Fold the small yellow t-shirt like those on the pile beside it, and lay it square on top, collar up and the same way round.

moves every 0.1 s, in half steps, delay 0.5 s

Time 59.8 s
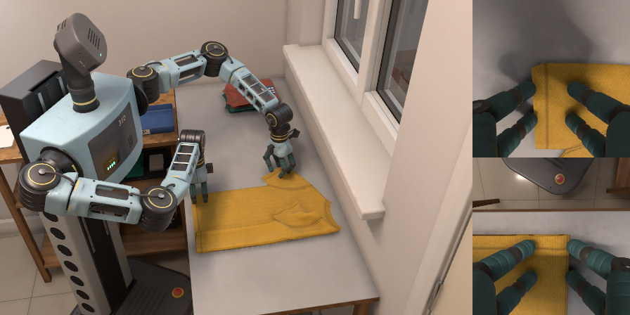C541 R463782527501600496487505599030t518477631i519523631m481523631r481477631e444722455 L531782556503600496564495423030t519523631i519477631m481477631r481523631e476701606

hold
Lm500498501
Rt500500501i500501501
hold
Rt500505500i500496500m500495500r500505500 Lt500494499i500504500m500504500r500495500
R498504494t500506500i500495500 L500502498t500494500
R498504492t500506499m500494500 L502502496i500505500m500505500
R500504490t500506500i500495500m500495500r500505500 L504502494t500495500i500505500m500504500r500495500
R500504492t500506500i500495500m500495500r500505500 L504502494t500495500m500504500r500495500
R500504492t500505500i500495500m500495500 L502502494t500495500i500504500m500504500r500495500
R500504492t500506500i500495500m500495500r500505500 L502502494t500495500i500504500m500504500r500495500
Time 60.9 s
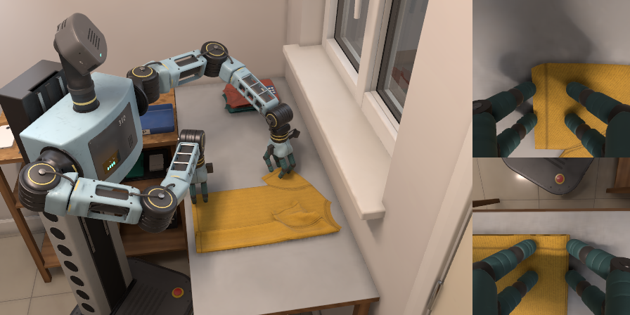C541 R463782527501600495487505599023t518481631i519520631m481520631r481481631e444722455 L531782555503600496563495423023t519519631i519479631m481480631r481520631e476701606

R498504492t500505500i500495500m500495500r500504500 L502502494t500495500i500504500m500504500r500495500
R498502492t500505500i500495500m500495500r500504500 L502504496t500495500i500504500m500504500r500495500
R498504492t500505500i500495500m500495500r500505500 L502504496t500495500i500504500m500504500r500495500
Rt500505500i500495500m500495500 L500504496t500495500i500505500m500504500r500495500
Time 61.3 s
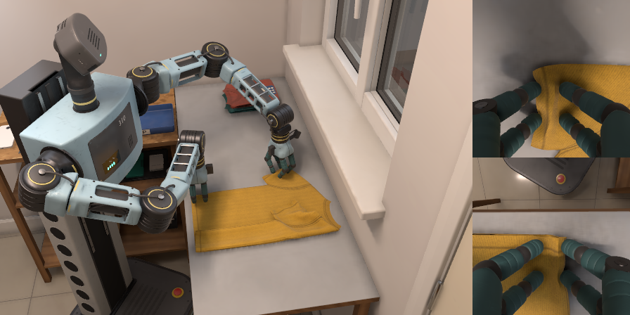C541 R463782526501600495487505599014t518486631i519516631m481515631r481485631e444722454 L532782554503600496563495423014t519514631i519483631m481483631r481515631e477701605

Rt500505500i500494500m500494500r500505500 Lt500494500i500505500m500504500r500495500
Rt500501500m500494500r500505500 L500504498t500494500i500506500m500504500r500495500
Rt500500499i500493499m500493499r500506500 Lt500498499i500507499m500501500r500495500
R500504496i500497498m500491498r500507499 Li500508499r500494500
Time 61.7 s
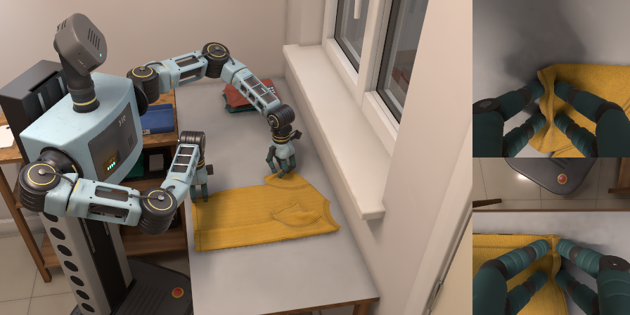C541 R463782525501600495487505599004t518492631i519512631m481510631r481489631e444722453 L533782554504600496563495423007t519509631i519486631m481488631r481510631e478701605

Rt500505498i500492497m500491496r500507497 L498504500i500508499m500501499r500493499
Rt500516493i500478488m500477487r500522488 L498504502500500500500i500508499r500498499
Rt500524487i500466478m500465475r500533477 Lt500495498i500509496m500509497r500492496
R498504498t500527483i500461472m500460469r500538471 Lt500485492i500523487m500524489r500478487
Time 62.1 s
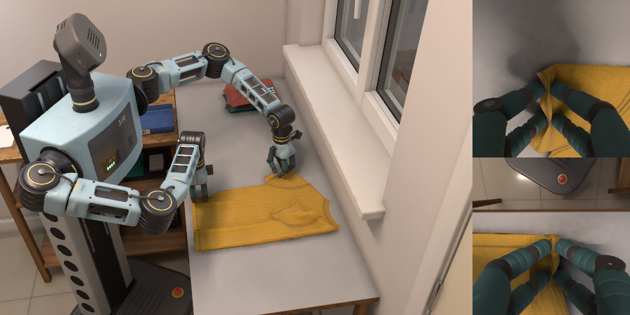C541 R463781525501600495487505599002t518492632i519510633m481508633r481491633e444722453 L533781553504600496563495423002t519506632i519488632m481488632r481507632e478701604

Rt500526483 Lt500476486i500534476m500535478r500466476
L498504500t500474483i500539471m500539473r500462470
Lm500538473
Li500538471
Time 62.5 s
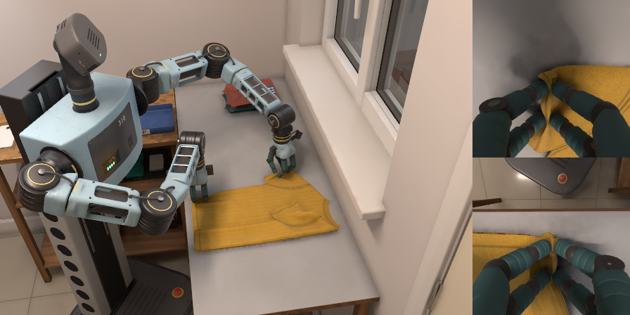C541 R463782524501600495487505599000t518493631i519510632m481508633r481492632e444722453 L533781553504600496563494423000t519507632i519490633m481488632r481505632e478701604

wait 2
R498500498 L498488500502500496500
R498496498500498502500 L496472498502502492500
R498492496502498502500 L498458494504504486500
R498488496 L496452488504506482500
R498486494504500500500 L496454484506506480500
R498486494 L498454482506508480500
R498488492504502500500 L498456480508512480500
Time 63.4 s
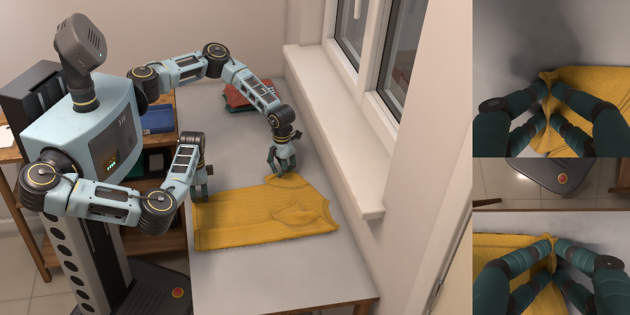C541 R463781524501600495487505599000t518493631i519509632m481508633r481492632e444722453 L533781553505600496563494423000t519506631i519491632m481488632r481505632e477701605

R500488492 L500458476508514480500
R498488492504500500500 L500460470508516482500
R498488490 L500462468510516484500
R500490488 L500464464510518484500
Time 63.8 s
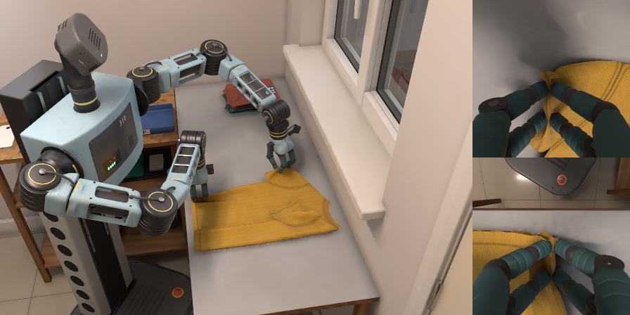C541 R463780524500600497486503599000t518493631i519509632m481508633r481492632e444722451 L533773551515599499560490421000t519506631i519491632m481488632r481505632e475699607

R500490488502500500500 L500466462510520486500
R500490488504500502500 L500470460512522488500
R498492488 L502472458512522488500
R498492486504500500500 L502474456512524490500
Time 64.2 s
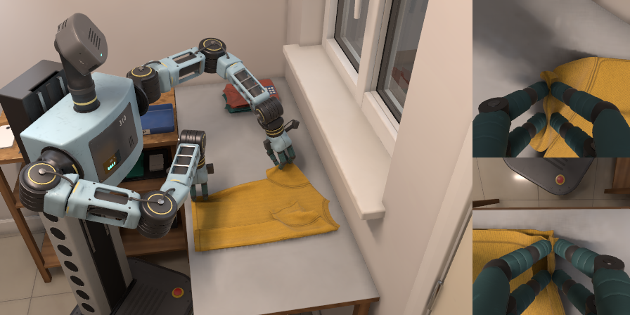C541 R463778523500600499487501599000t518493631i519509632m481508633r481492632e444721449 L534766548526597502552488416000t519506631i519491632m481488631r481505632e476698607

R498494486504500500500 L502476454512524492500
R500494486 L502480452514524494500
R500496484502500500500 L502484450514524494500
R500496484502500500500 L502488450514526496500e526486456
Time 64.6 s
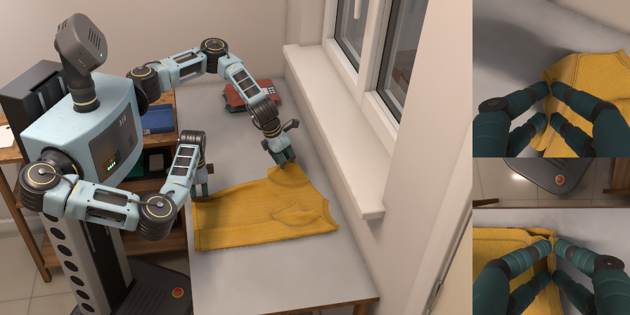C541 R464776521500600501487499599000t518493631i519509632m481508633r481492632e444721446 L534760540534594505539490409000t519506631i519491632m481488631r481505632e479697604

R500496484504500500500 L502492450514526498500
R500498486 L504494450514526502500
R498498486504500500500 L504498450514526504500
R498500486 L504500450514526504500
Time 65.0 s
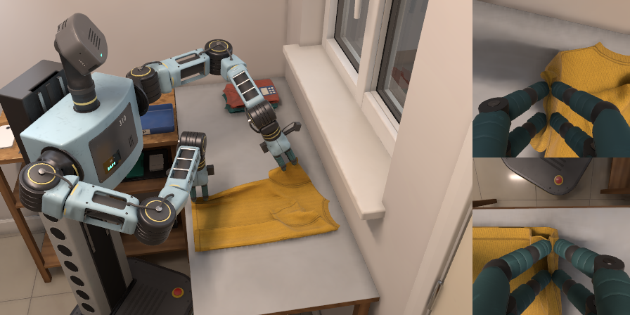C541 R464775519500600502487498599000t518493631i519509632m481508633r481492632e444721443 L535757534538592506528495404000t519506631i519491632m481488631r481505632e483696598

R500500484504500500500 L502504450512526506500
R500502486 L502508450512526508500
R500502486504500502500 L502510452512526510500
R498504486 L504514454510526510500
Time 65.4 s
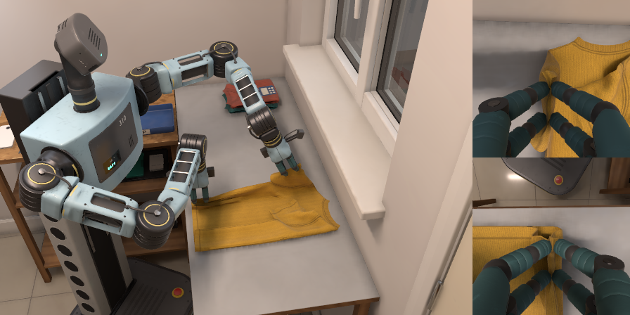C541 R464775516500600504487496599000t518494631i519509632m481508633r481492632e443721440 L537756524539592508511505401000t519506631i519491632m481488631r481505632e487694590

R498504486504500500500 L504518456510524512500
R500506486 L504520458508522514500
R500506488504500500500 L502522460508522516500
R500506488 L502524462506520516500
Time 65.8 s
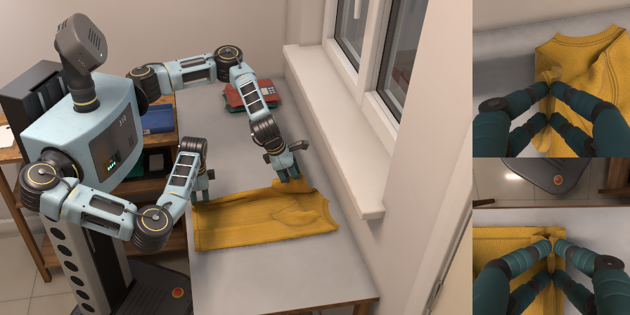C541 R465775514499600506487494599000t518494631i519509632m481508633r481492632e442722437 L538758516536593510495512401000t519506631i519491632m481488631r481505632e491694581

R498506490 L502528464506520518500
R498506490504500500500 L502530468504518518500
R498508490 L502532472502516518500
R498508492504500500500 L502534476502514520500
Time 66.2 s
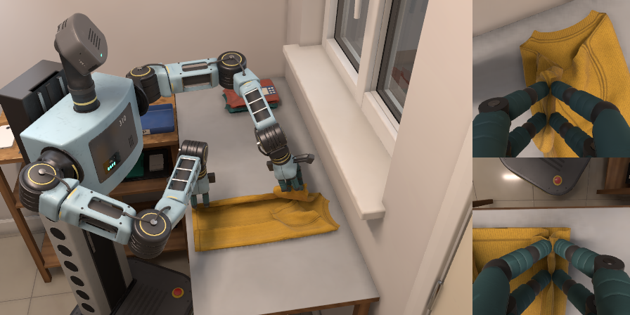C541 R465776512499600508487492599000t518494631i519509632m481508633r481492632e441723435 L539761509530595510481517403000t520506631i519491632m481488632r481505632e493695573

R498510494 L502536478502512520500
R498510494504500500500 L500538482502510522500
R498510494 L500538486500508522500
R498510496504500500500 L500540490500506522500
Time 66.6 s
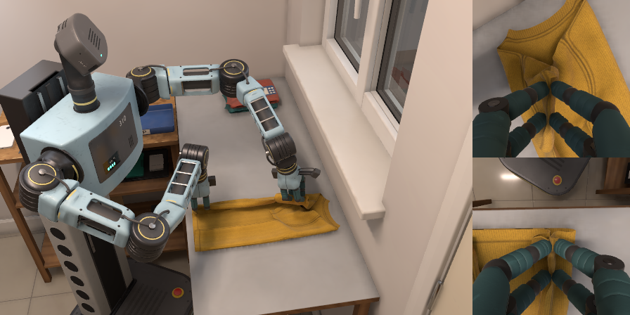C541 R465777510499599510487490599000t518494631i519509632m481508633r481492632e440723432 L539766504522597511470517406000t520506631i519491632m481488632r481504632e494698565

R498510496 L500536492500504520500
R498506498 L498526496
L498512498
hold
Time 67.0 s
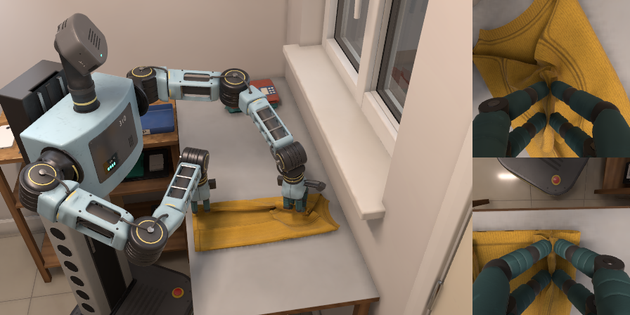C541 R465779509499599512487488598000t518494631i519509632m481508633r481492632e439724431 L540772500510599511462514409000t520506631i519491632m481488632r481504632e494702557

hold
R498500500
hold
hold
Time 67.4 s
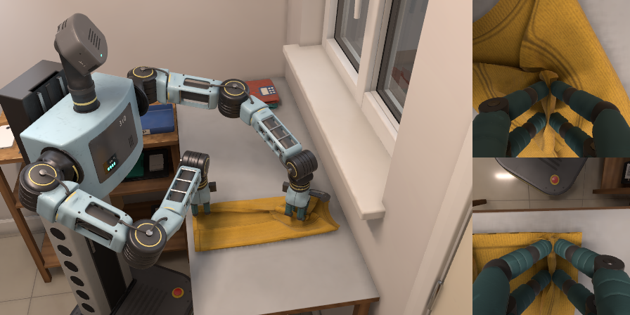C541 R465780509498599513487487598000t518494631i519509632m481508633r481492632e439725430 L540778499499599511459509409000t520506631i519491632m481488632r481504632e493706551

hold
L498500500
L500500502
hold
L498498500
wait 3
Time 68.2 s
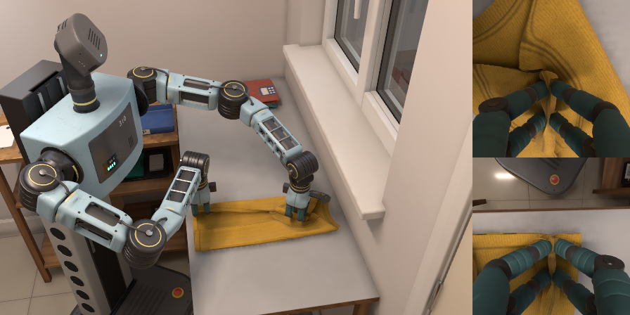C541 R465780509498599513487487598000t518494631i519509632m481508633r481492632e439725430 L540778499499599510459509409000t520506631i519491632m481488632r481504632e493706551

hold
hold
hold
hold
hold
hold
hold
hold
hold
hold
hold
hold
Lr500463471
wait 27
R498496496
R498492494
R500492490
R500494488
R500498486
R500502484
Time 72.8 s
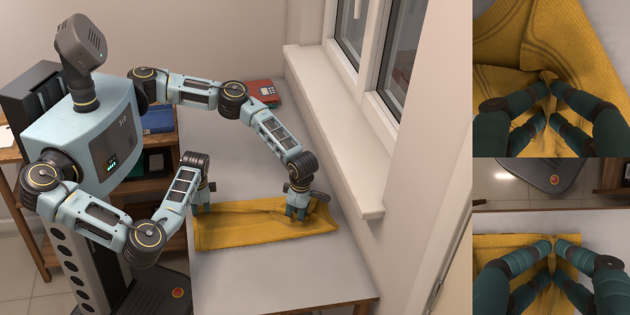C541 R465780509498599513487487598000t518494631i519509632m481508633r481492632e439725430 L540778499499599510459509409000t520506631i519491632m481488632r481504631e493706551

hold
hold
hold
hold
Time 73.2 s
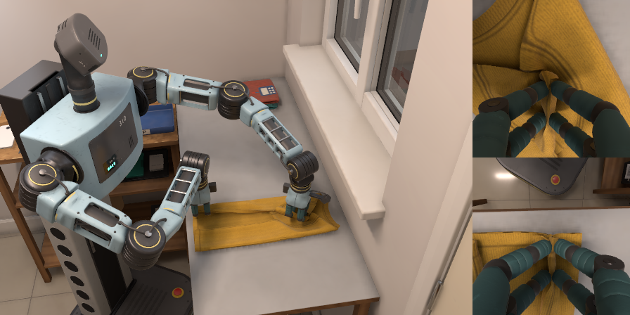C541 R466779507498599513487487598000t518494631i519509632m481508633r481492632e439724429 L540778499499599510459509409000t520506631i519491632m481488632r481504631e493706551

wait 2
R498500496 L496500498i500538472
R498500494498500500500t500519488i500469479m500468477r500530478 L496500496498500500500t499481488i500531479m500531480r500471479
R498500492496500500500t500502496i500489492m500490491r500509492 Lt499498496i500510492m500512493r500493493
R500498492494500500500t500487500i500509499m500511498r500489499 L494498494496500500500t499514500i500490499m500493499r500514499
R500498492494500500500t500484501i500515500m500516499r500485500 L494498494t499517501i500485500m500489500r500519500
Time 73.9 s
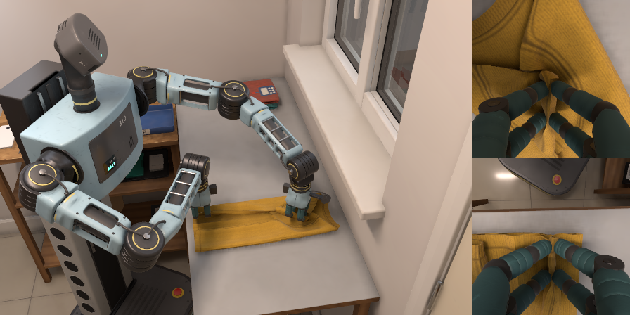C541 R466780506498599513487487598000t518494631i519509632m481508633r481492632e438724427 L540778499499599510459509409000t520506631i519491632m481488632r481504631e493706551

R500498492494500498500t500483501i500518501m500518500r500482501 L494496494496500500500t499517501i500482501m500486500r500520500
R498500492494500498500t500492501i500510501m500510501r500490501 L494496494496500498500t500508501i500490501m500491501r500512501
R498500492494500498500t500498500i500503500m500503500r500497500 L494496494t500501500i500497500m500497500r500504500
R498500492494500500500t500501500 L494498494496500498500
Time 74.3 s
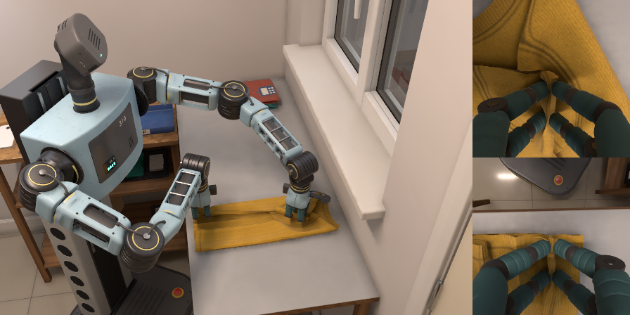C541 R466780504498599511487489598007t518487630i519511630m481511630r481489630e438724427 L540778498499600509459508409008t519513630i519489630m481487630r481510630e493706552

R498498492494500500500t500503499i500496499m500496499r500504499 L494498492r500499500
R498498492494500500500t500506498i500490497m500491498r500510497 L494498492
R498498492494500500500t500507498i500489497m500489497r500511497 L494496492498500500500
R500500492494500498500t500504499i500493498m500493498r500507498 L494496494496500500500
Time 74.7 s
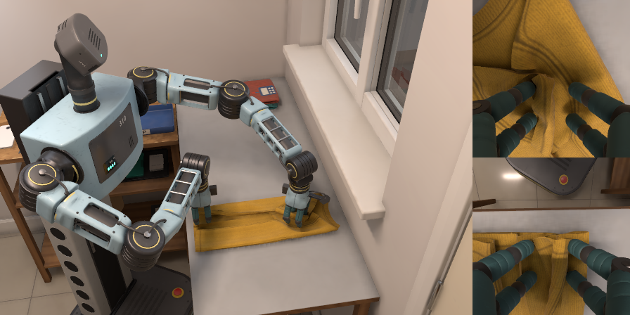C541 R466780503499600508487492599032t518476631i519524631m481524631r481476631e439723428 L539778498500600507459506409032t519524631i519476631m481476631r481524631e493706553

R500500492494500498500i500498500m500498500r500502500 L494496494
R500500492494500498500t500500501i500501501m500501501r500499501 L494498494496500498500
R498500492t500499501i500502502m500503502r500498502 L494498494
R498498494496502500500i500502501r500498501
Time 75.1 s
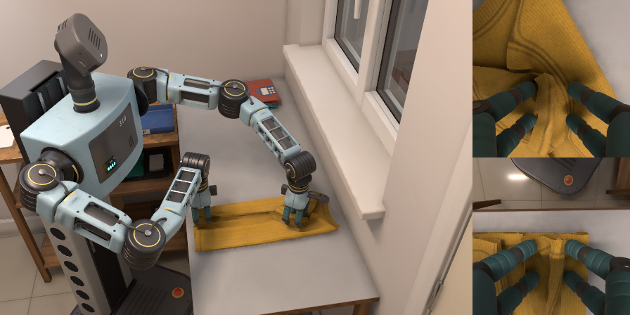C541 R466780502499600504487496599017t518482629i519515629m481516629r481485629e439723428 L538778496500600506459505409031t519523631i519476631m481476631r481524631e493706553

Ri500502501r500498501
hold
R498500500500500500500
Rm500501501
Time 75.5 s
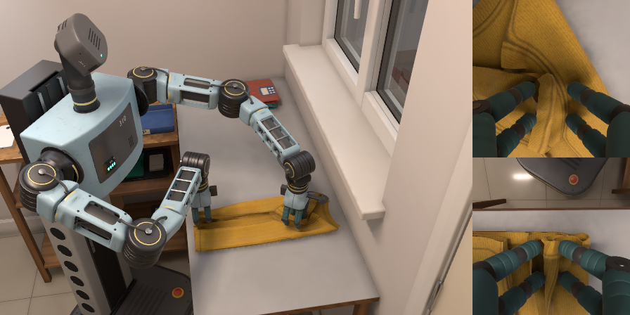C541 R466780501500600501487499599017t518482630i519515629m481516629r481485629e440722428 L538778495501600504459503409031t519523631i519476631m481476631r481524631e493706553

hold
Rt500499501i500501501r500499501 L496498498
R498498498m500501500 L496498496498500500500
R498496496 L494498492
R498494494t500501500 L492500490
R498494494m500499500 L492500488498500500500
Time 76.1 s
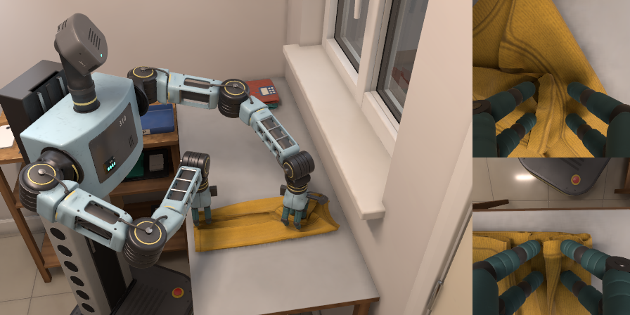C541 R466780500500600500487500599020t518481631i519517631m481518631r481483631e440722429 L538778495501600503459503409031t519523631i519476631m481476631r481524631e493706554

R498496492500498500500i500499500m500499500 L492500486496500500500
R498496492r500501500 L490498486
R500496492 L490498484496502502500
R500496490 L490498484496502502500
R500498490t500501500 L490498482496500502500
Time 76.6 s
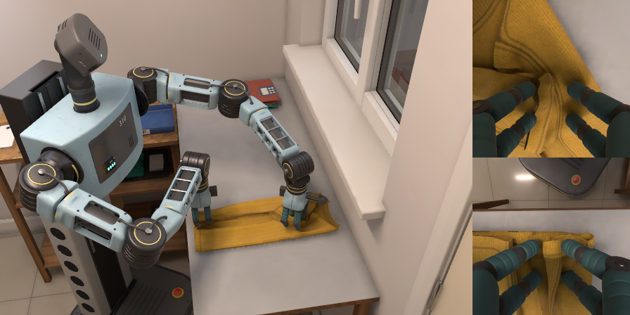C541 R467779499500600500487500599020t518481631i519518631m481519631r481483631e440722428 L537778493501600502459502409031t519523631i519476631m481476631r481524631e493706553

R498498488t500495500i500506500m500505500r500494500 L490498484496500502500
R498498488 L490498484496500502500
R498498488 L490498484496500502500
R500498490r500497500 L490500484
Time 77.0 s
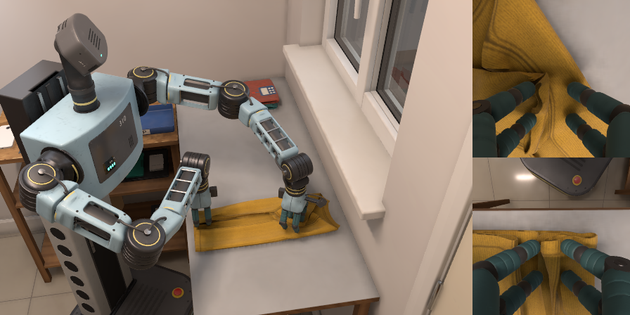C541 R467778498500600500486500599019t518482631i519517631m481518631r481483631e439721427 L536778490500600500458500409031t519523631i519476631m481476631r481524631e493706552

R500498490 L490500486496500500500
R500498490 L490500488496500500500
R500498490 L492498490
R500498492 L492498490498500502500
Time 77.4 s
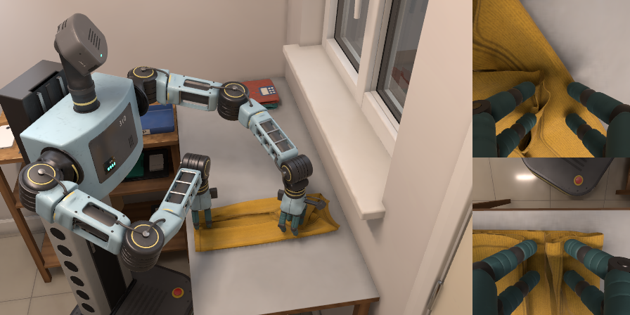C541 R467778496500600500486500599029t518477631i519522631m481523631r481478631e439721425 L535778488499600497458497409031t519523631i519476631m481476631r481524631e493707551

R498500494 L494498492
R498500496
hold
hold
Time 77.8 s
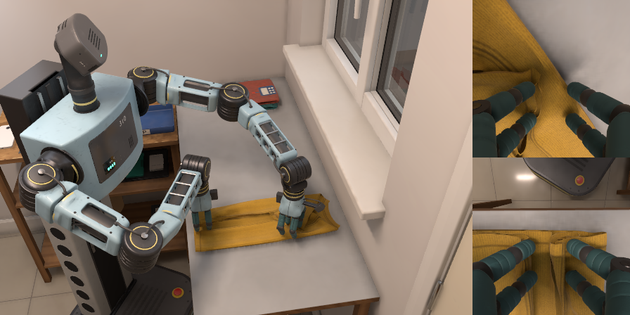C541 R467778495500600500486500599030t518477631i519523631m481523631r481477631e438721424 L534778486498600496458496409031t519523631i519476631m481476631r481524631e492707550

hold
hold
R498500502t500505500i500495500m500495500r500505500 L498486500500498498500
R500500506 L498472500502498498500
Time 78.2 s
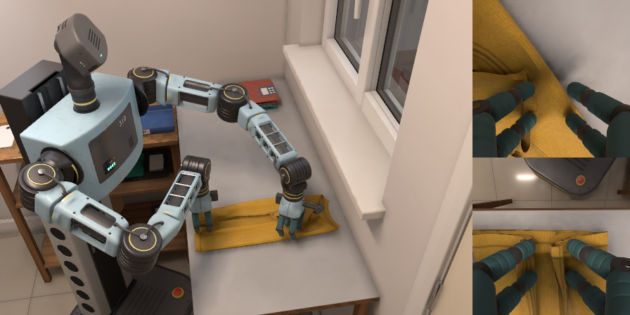C541 R467778494500600500486500599030t518477631i519523631m481523631r481477631e438721423 L533778485498600495458495409031t519523631i519476631m481476631r481524631e492707549

R500500508t500505500i500495500m500495500r500505500 L498460500504496496500
R500502508t500505500i500495500m500495500r500505500 L496454500506494496500
R500502508t500505500i500495500m500495500r500505500 L496456500506490496500
R500502508500502498500t500505500i500495500m500495500r500505500 L496460502506488498500
R502502508t500505500i500495500m500495500r500505500 L496464506504482500500
R502502510t500505500i500495500m500495500r500505500 L494468512502478500500
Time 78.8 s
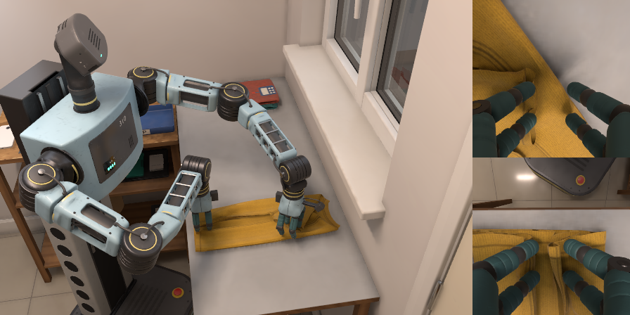C541 R467778495500600500486500599021t518482631i519519631m481519631r481481631e438721424 L533775485499600496460496409031t519523631i519476631m481476631r481524631e493706550

R500502510t500505500i500495500m500495500r500505500 L492468518500474500500
R500500510t500505500i500495500m500495500r500505500 L492470526500472500500
Rt500505500i500495500m500495500r500505500 L488472534500472500500
R498500502t500505500i500494500m500495500r500505500 L488474540500472500500
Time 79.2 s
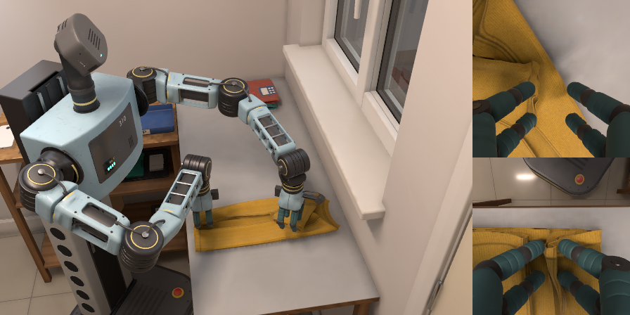C541 R468779496500600500487500599010t518487631i519513631m481514631r481487631e439721425 L533768485500600499466500406031t519523631i519476631m481476631r481524631e493702550

R498500500t500506500i500494500m500494500r500506500 L486476546500474500500
Rt500507499i500492499m500493499r500507499 L484478550500474500500
Rt500503498i500496498m500492498r500508498 L482484554500474502500
Rt500514493i500480490m500482491r500519491 L482486556502476502500
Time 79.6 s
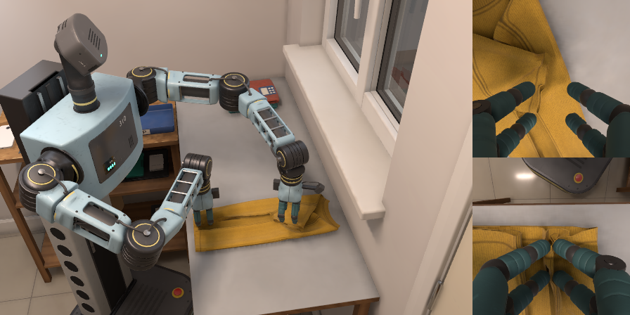C541 R468779497500600500487500599001t518492632i519509632m481509631r481492632e439721427 L532763489501600499481500402031t519523631i519476631m481476631r481524631e494700556

Rt500523487i500467479m500468480r500532479 L484490554502478502500
Rt500530481i500458469m500459469r500541468 L484492552502480500500
L486496546500482500500
L486496540500486500500
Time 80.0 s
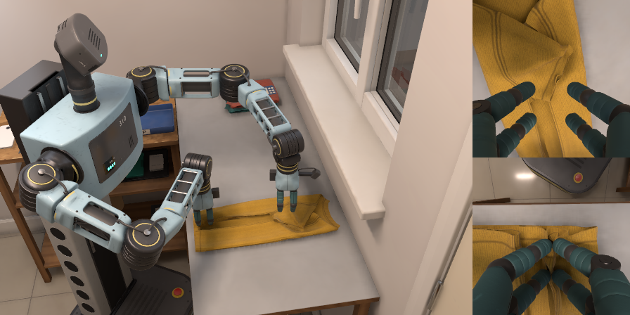C541 R468779498500600500487500599000t518493633i519509633m481508633r481492633e439721427 L530759498501600499499499400031t519523631i519476631m481476631r481524631e494698565

L490498526
L494498514
hold
hold
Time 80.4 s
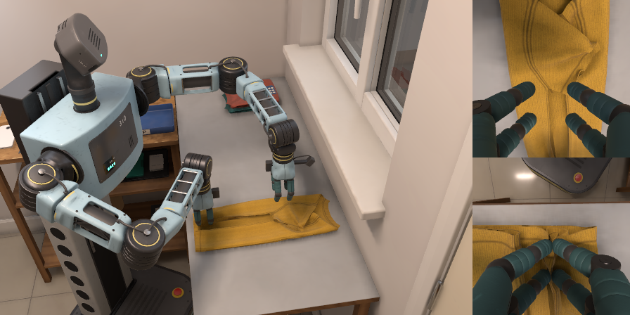C541 R468779498500600500487500599000t518494632i519508633m481508633r481492633e439721427 L528758506501600500509499400031t519523631i519476631m481476631r481524631e493697575

Rt501527482
Ri500461469
hold
R498498500
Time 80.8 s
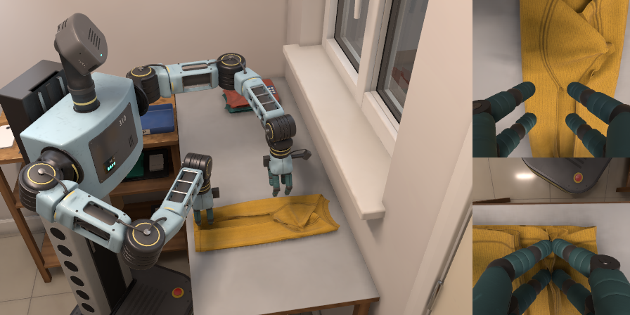C541 R468779498500600500487500599000t518496632i519506632m481508633r481492633e439721427 L527758510501600499513499401031t519523631i519476631m481476631r481524631e492697578

R496492504
R496484510
R494478516
R494476522
R494476528
R494476534498500500500
R494478540
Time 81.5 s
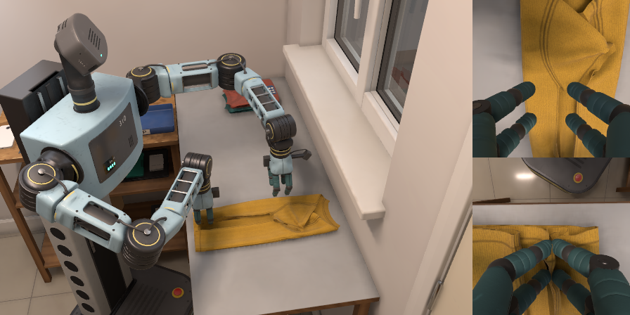C541 R468778498500600500487500599000t518496631i519506632m481508633r481492633e440721427 L527758510501600500513500401031t519523631i519476631m481476631r481524631e492697578

R492482542
R492488544
R492494542
R492498540
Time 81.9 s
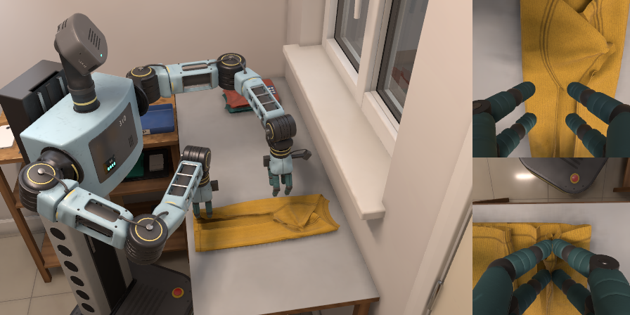C541 R467774504500600500487500599000t518496631i519506632m481508633r481492633e441720431 L527758510501600500512500401031t519523631i519476631m481476631r481524631e492697578

R492500538
R494502532
R494502526
R496502516
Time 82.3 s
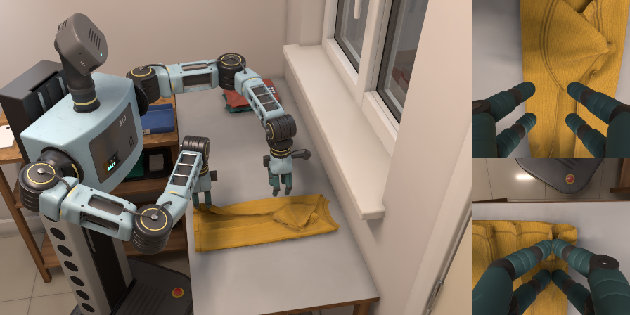C541 R467772510500600499487501599000t518496631i519506632m481508633r481492633e444719438 L527758510501600500512500401031t519523631i519476631m481476631r481524631e492697578

R496500508
hold
hold
hold
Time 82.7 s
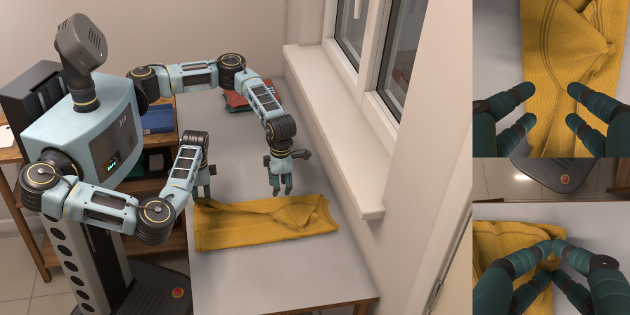C541 R466772516500600499487501599000t518496631i519506632m481508633r481492633e444719443 L527758510501600500512500401031t519523631i519476631m481476631r481524631e492697578

R498500492504500500500
R498502486506500500500 L496498498500498500500
R498504478508498500500
R498506472508498500500
R498510470510500502500 L498498500
